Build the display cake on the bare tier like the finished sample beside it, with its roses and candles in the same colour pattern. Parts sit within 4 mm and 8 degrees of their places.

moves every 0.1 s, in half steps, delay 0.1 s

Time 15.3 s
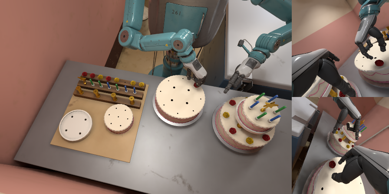C563 R549674361500600499571500430023t515520624i515573626m506543569e475657411 L587663347465588468552547572071t515512623i515396624m506456575e676638421

R390508518m500500505
R388508518m500500503
R388508520
R388510520
R388510518502498500500
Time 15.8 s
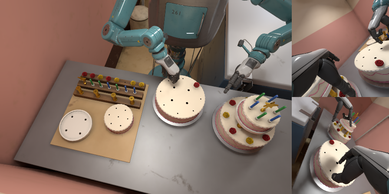C563 R522675365500600499571500430023t515520624i515574626m506543574e456659421 L586663347465588468552547572071t515512623i515396624m506456575e676638421

R390508518
R396508519
R407506515
R431504511
R457504507
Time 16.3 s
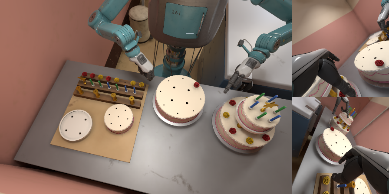C563 R494677370500600500572500431023t515520624i515574626m506543574e436655439 L586663347465588468552547572071t515512623i515396624m506456575e676638421

R480504503
hold
hold
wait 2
R500510500
R500524500
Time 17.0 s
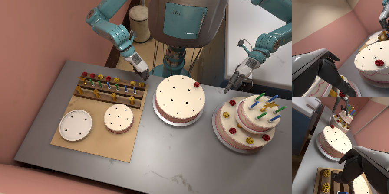C563 R491678371500600500572500431023t515520624i515574626m506543574e435655441 L586663347465588468552547572071t515512623i515396624m506456575e676638421

R500548498500502500500
R500568498
R498570498
R498562500t500502501i500496500
R500546500t500507501i500490500
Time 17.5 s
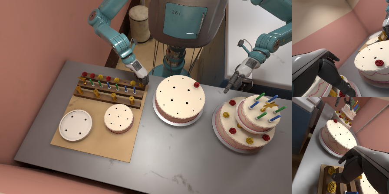C563 R491692370500600500571500430023t515520624i515574626m506543574e436660446 L586663347465588468552547572071t515512623i515396624m506456575e676638421

R500528500t500511500i500487499
R500512500t500512500i500490500
Rt500502500i500498500
Rt500504498i501494498
Rt501509497i502488496m500500497
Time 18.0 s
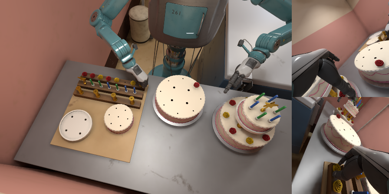C563 R491697370500600500571500430012t515527625i515565626m506543574e437661446 L587663347465588468552547572071t515512623i515396624m506456575e676638421

Rt501513496i502486495
Rm500500497 L500500500
R500488502t501513497i502486496m500500497
R500472502m500500497
R500448500m500500497
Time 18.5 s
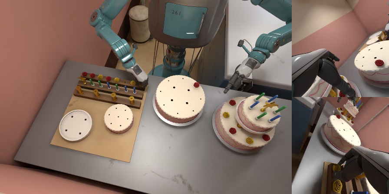C563 R491695370500600500571500430011t515528624i515564625m507544569e437661446 L586663347465588468552547572071t515512623i515396624m506456575e676638421

R500428500
R502408498m500500497
R510398495
R533408486
R558430476i502488496m500500497
